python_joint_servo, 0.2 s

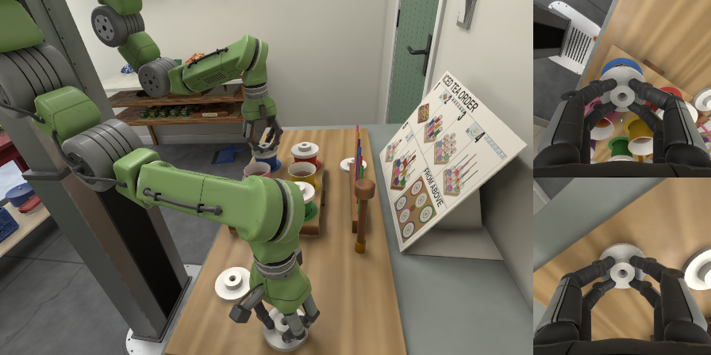R joints 17 2 31 59 144 112 -24, 495 -326 36, 0 0 -100, -87 50 0, 19, tips 18 -17 147, 18 18 147, -18 17 147, -18 -18 146. L joints -11 -37 57 86 50 -135 -89, 369 142 127, 0 0 -100, 87 50 0, 15, tips 19 16 145, 18 -15 145, -18 -15 145, -18 16 145. Torso joints 820. Base. Camera 579 -596 524, -23 80 -55, 97 20 -12
right.servo_j([0.299, 0.031, 0.540, 1.027, 2.505, 1.947, -0.415])
right.gripper.move(0.019)
right.move_thumb(0.018, -0.017, 0.147)
right.move_index(0.018, 0.018, 0.147)
right.move_middle(-0.018, 0.017, 0.147)
right.move_ring(-0.018, -0.018, 0.146)
left.servo_j([-0.190, -0.652, 1.002, 1.507, 0.879, -2.359, -1.549])
left.gripper.move(0.015)
left.move_thumb(0.019, 0.016, 0.145)
left.move_index(0.018, -0.015, 0.145)
left.move_middle(-0.018, -0.015, 0.145)
left.move_ring(-0.018, 0.016, 0.145)
torso.move(0.820)
base.move(0.000, 0.000, 0.000)

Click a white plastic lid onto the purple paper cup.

right.servo_j([0.299, 0.031, 0.537, 1.027, 2.507, 1.942, -0.412])
right.gripper.move(0.008)
right.move_thumb(0.018, -0.011, 0.145)
right.move_index(0.018, 0.008, 0.144)
right.move_middle(-0.018, 0.008, 0.144)
right.move_ring(-0.018, -0.009, 0.144)
left.servo_j([-0.189, -0.651, 1.000, 1.507, 0.878, -2.356, -1.551])
left.gripper.move(0.028)
left.move_thumb(0.019, 0.025, 0.145)
left.move_index(0.018, -0.024, 0.145)
left.move_middle(-0.018, -0.025, 0.145)
left.move_ring(-0.018, 0.025, 0.145)
